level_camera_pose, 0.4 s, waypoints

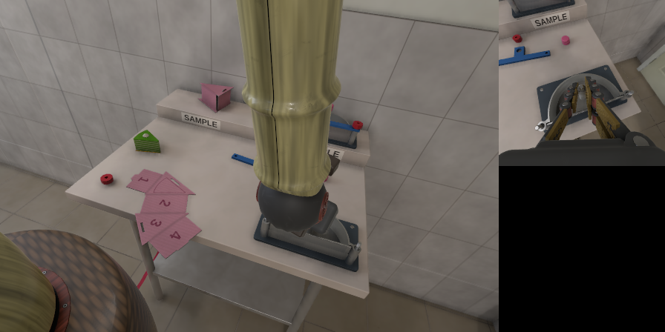R 180 435 368, 40 74 54, 81 -1 -58, 14. Camera 515, 5 64 77, 100 -8 0
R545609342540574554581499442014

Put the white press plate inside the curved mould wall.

R545611342540574554581499442000
